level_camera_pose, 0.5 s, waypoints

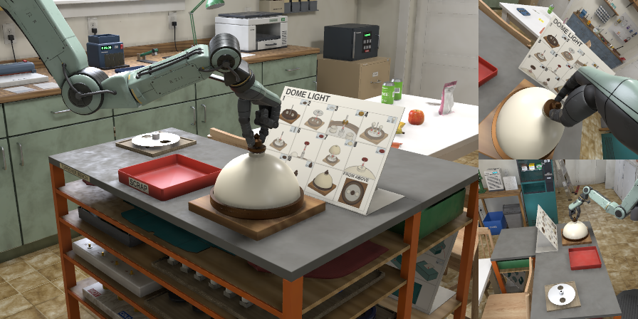R 42 405 1394, 1 100 -1, 71 0 70, 9, tips 20 36 148, 21 75 150, 9 54 76, -13 52 68. Base. Camera 606, 0 31 95, 100 1 0
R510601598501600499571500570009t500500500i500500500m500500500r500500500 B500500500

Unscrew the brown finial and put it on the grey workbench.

R510601599500600500498500600000t500512497i502490497m500499501
